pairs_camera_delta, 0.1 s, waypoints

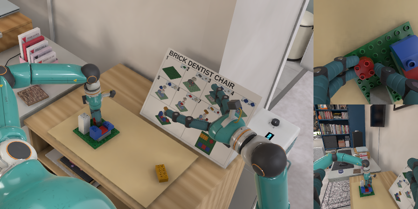R 92 -4 976, -62 -52 59, 79 -38 49, 126, tips 0 -75 146, 12 74 147, -12 74 147. L -233 58 1560, 1 70 71, 28 68 -68, 22, tips 0 20 144, 12 -18 145, -12 -20 146. Base. Camera 1140, 9 -74 -67

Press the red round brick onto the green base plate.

R: position x=+0 y=-1 z=+1 thumb thumb_x=+0 thumb_y=+0 thumb_z=+0 | L: position x=-2 y=+9 z=+8 rotation rx=-0.3 ry=-0.2 rz=+0.1 grip=-14 thumb thumb_x=+0 thumb_y=-25 thumb_z=-12 index index_x=+0 index_y=+19 index_z=-8 middle middle_x=+0 middle_y=+22 middle_z=-9 | base forward=+0 left=+0 turn_left=+0.0
